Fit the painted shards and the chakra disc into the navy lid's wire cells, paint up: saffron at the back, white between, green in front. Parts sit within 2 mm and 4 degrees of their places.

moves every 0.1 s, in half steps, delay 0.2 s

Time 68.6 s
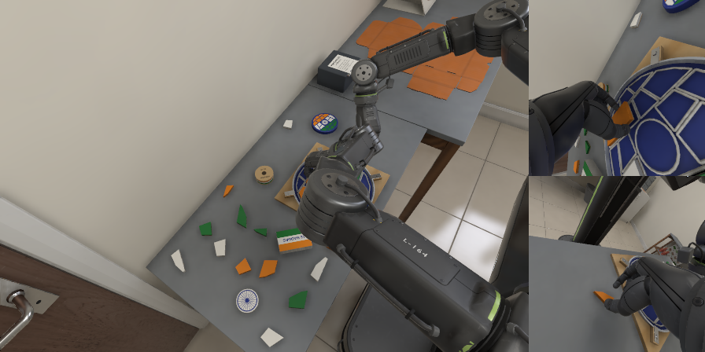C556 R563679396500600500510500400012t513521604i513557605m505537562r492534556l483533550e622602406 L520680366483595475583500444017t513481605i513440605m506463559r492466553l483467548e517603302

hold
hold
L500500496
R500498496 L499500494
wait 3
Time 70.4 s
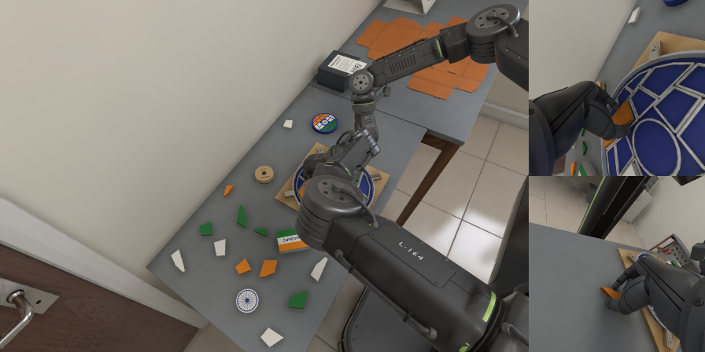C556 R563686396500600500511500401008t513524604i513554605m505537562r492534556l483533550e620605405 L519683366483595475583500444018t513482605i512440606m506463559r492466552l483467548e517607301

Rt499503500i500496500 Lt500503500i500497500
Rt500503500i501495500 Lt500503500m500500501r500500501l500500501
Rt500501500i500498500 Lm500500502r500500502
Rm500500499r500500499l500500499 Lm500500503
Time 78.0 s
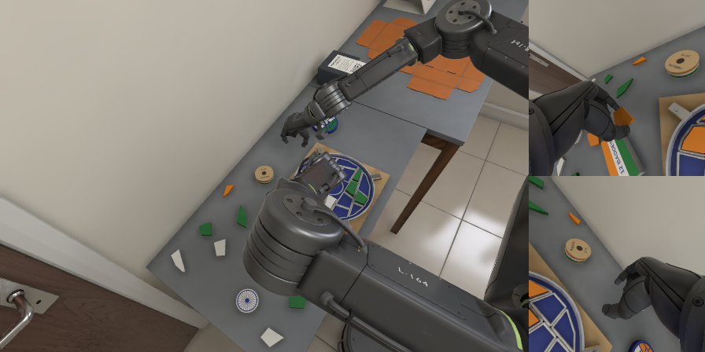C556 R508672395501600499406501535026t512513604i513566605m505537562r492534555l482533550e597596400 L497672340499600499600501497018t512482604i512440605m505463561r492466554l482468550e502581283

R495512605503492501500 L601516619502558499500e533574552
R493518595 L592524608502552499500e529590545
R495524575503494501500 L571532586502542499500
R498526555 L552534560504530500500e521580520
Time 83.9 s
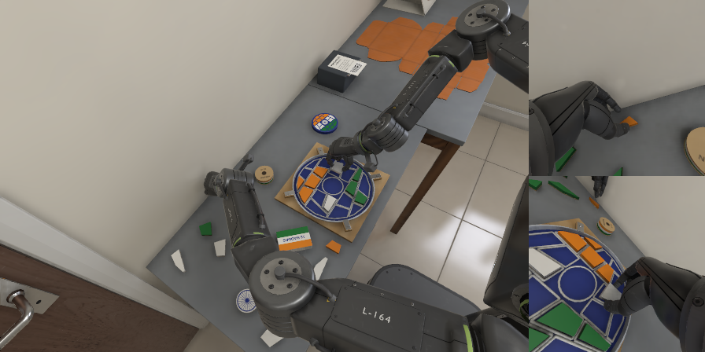C556 R538680375500600500412500548014t512519605i513556605m505537561r492534554l482533549e612602405 L456679363513594532593500463013t513479604i513443606m505464562r492466556l482468550e498613273

hold
R502500499
R500500500 L504498500
hold
R500500500
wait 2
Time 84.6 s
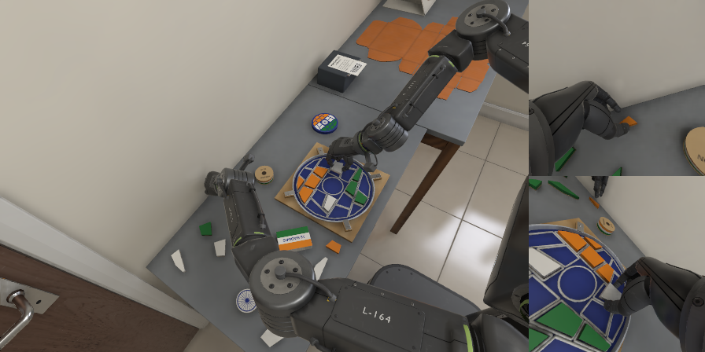C556 R538680375500600500412500548014t512519605i513556605m505537561r492534554l482533549e612602405 L456679363512594531593500463013t513479604i513443606m505464562r492466556l482468550e498613273

R502498499
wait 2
R499506498500502500500 L501522497
R496512500500504500500 L500542496
R496516500 L500548496
R497514499i500499500 L500534496500498500500t500497500i500504500
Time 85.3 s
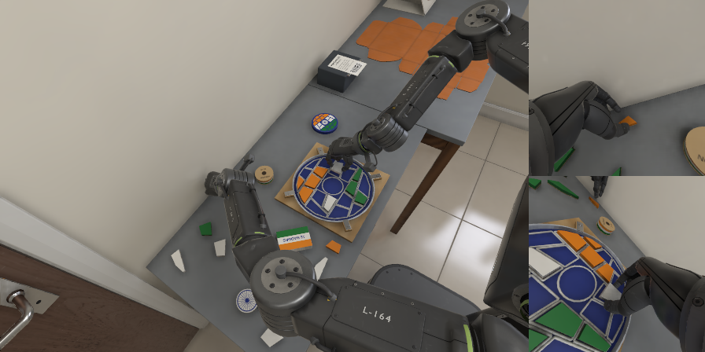C556 R537680375500600500413500549014t512519605i513556605m505537561r492534554l482533549e612602405 L456680363513594532593500463013t513479604i513443606m505464562r492466556l482468550e499613274

Rt500501500 Lt500495500i500506500
Rt500499500i500501500 Lt500495500i500506500
Rt500498500i500501500 Lt500495500i501506500
Rt500497500i500502500 Lt500496500i501506500
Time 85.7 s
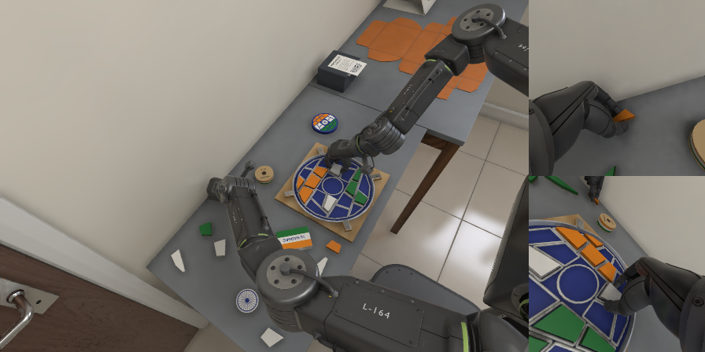C556 R537683375500600500413500550014t512519605i513556605m505537561r492534554l482533549e611604404 L456686363513594532593500463007t513475605i513447606m505463562r492466556l482468550e501618275

Rt500497500i500503500 Lt500499499i500503499
Rt500498500i500504500m500500501r500500501l500500501 Lm500500499r500500499
Ri500504500 Ll500499499
Rt501500500r500500501
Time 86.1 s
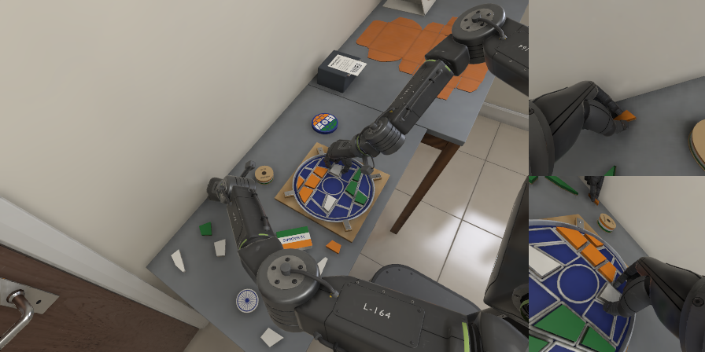C556 R537683375500600500413500550019t512516605i513559605m505537561r492534554l482533549e611604404 L456686363512594532593500463005t513474605i513450606m505463562r492466556l482468550e501618276

Rr500500501
R502496499t500501500
R502488499 L501488497
R503476501t500498500i500502500 L504474495
R510460508500496500500t500492500i500508500 L509452483500494500500
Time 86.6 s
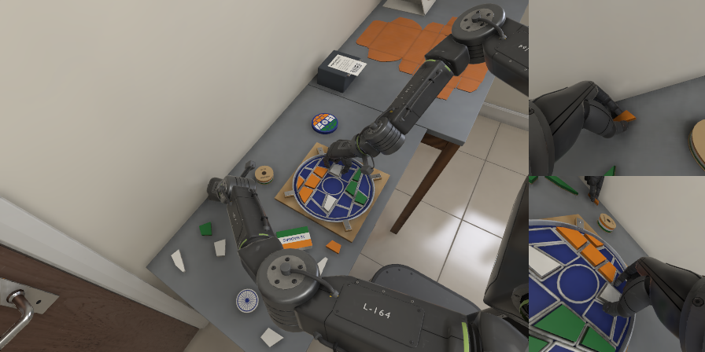C556 R537683375500600500413500550020t513516605i513562605m505537562r492534555l482533549e611604404 L456686363512594532593500463005t513475604i513451605m505463562r492466555l482467549e501618275

R518448519500494500500t500489500i500511500e536462506 L519434465500488500500e468454449
R533448536500488500500i500508500e560458516 L532432437500476500500e462450425
R547458551500484500500e582462512 L543438412500466500500e464454407
R558472563500480500500e600472508 L554458391502456499500e472472401
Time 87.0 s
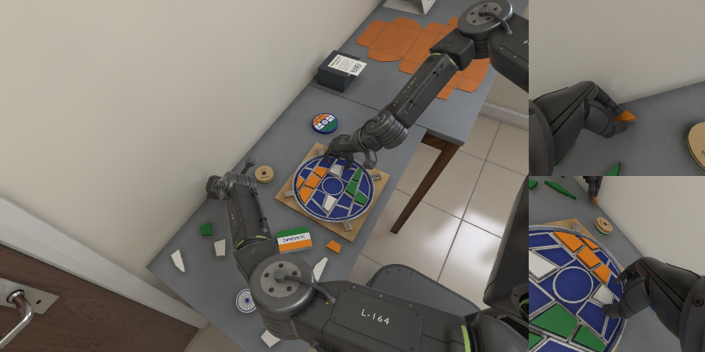C556 R538677377500600500413500549030t513510605i513569606m505537562r492534555l482533550e615600405 L457680361511594532594500466005t513475604i513451605m505463562r492466555l482467549e498614271

R566484572500476500500e612488501 L561476378502452499500e480484403
R569480578500476500500e619496497 L565494374499450498500
R571472581500474500500e620500487 L564508372499450498500e495496447
R569460582500476500500e614498481 L562522380499450498500e500516437
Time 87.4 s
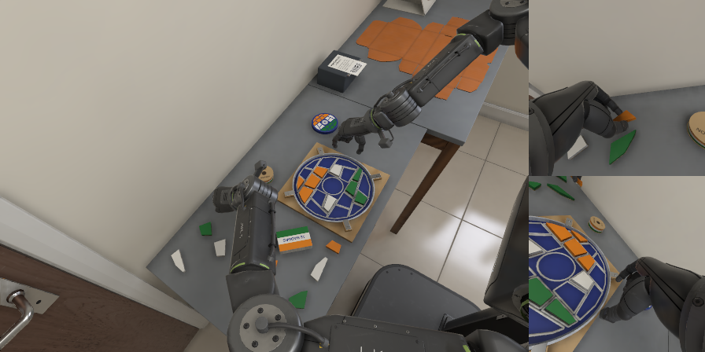C556 R546672386500600500408500539036t512505605i513573605m505537562r492534555l482533550e630595407 L464672345504594534599501487005t513475604i513451605m505463562r492466555l482467549e492608255

R568458580500476500500 L556534390499456498500e501514451
R564458574500476500500 L545544411499464498500e504522467
R559462568500478500500 L531548435499474498500e504516486
R546470554502482499500 L519544461497484499500
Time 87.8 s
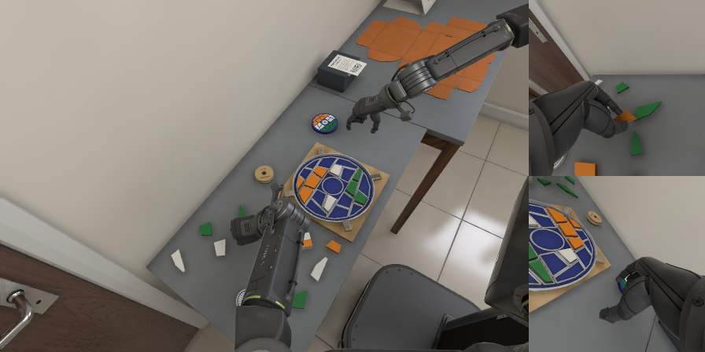C556 R559666402500600500403500524037t512505605i513573605m505537562r492534555l482533550e654595403 L475676324494594534598500518005t513475604i513451605m505463562r492466555l482467549e492609242

R534478538502486499500 L509532481
R519486521
R510492508500496500500
hold
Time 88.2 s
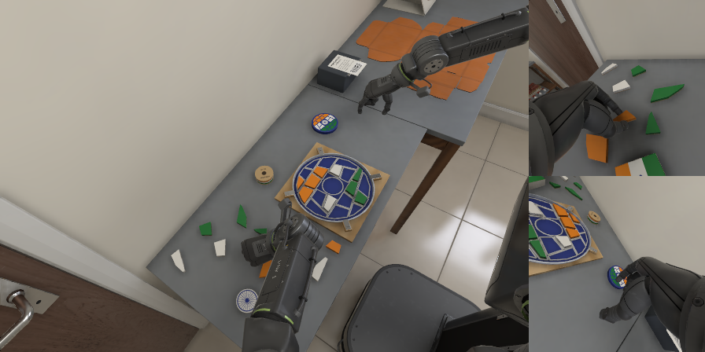C556 R566661410500600500401500515037t512505605i513573605m505537562r492534555l482533550e660595400 L478682317491594533596500527005t513475604i513451605m505463562r492466555l482467549e492611241

R502498499
hold
hold
hold
hold
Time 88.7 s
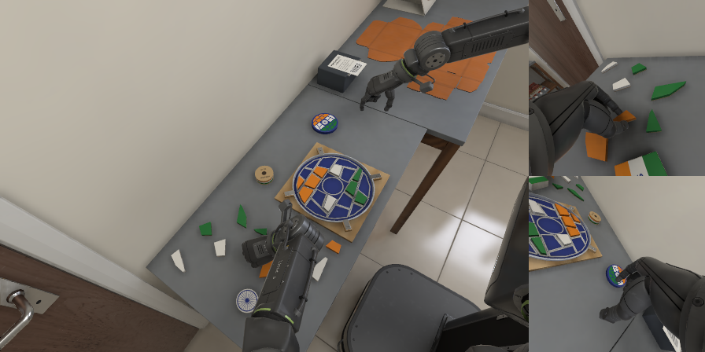C556 R567661411500600500401500513037t512505605i513573605m505537562r492534555l482533550e662595400 L478683317491594533596500527005t513475604i513451605m505463562r492466555l482467549e492612241

L499500498
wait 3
L501498497
hold
hold
L498506497502498499500t501496499m500500498r500500499l500500499
L496514498503496501500i501503499r500500498
L496520498m500500498
L499518498t500497500i500502500
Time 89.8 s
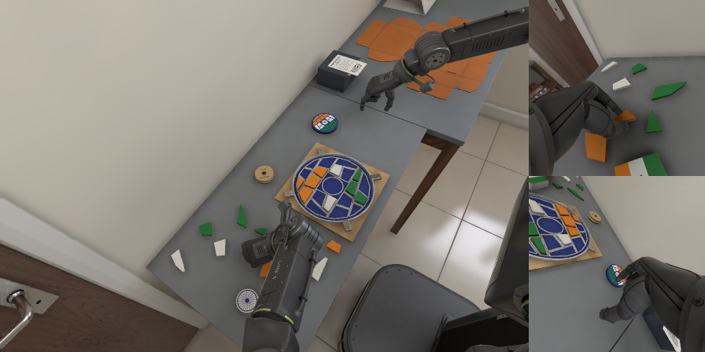C556 R567661411500600500401500513037t512505605i513573605m505537562r492534555l482533550e662595400 L478683317491594533596500527005t513474604i513450605m505463561r492466554l482467548e493612241

Lt500499500i500501500m500500501r500500501
Lt500501500i499500500
Lt500502500i500499500
L501500497t500502500i500498500
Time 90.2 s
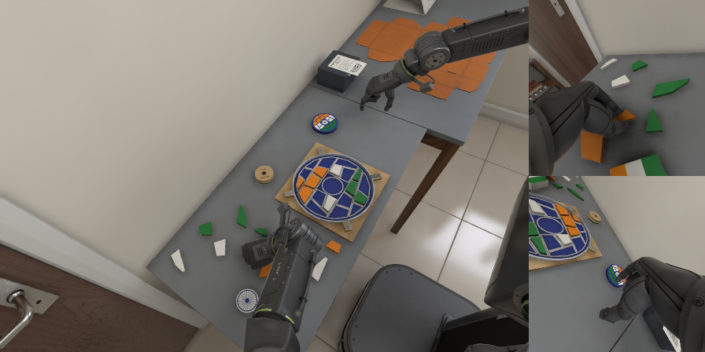C556 R567661411500600500401500513037t512505605i513573605m505537562r492534555l482533550e662596400 L477686317490594533596500529005t513474604i513450606m505463560r492466553l482467548e493614242

Lt500503500i500497500
Lt500502500i500495500l500500501
Lt499500500m500500501r500500501
Lt500499500l500500501
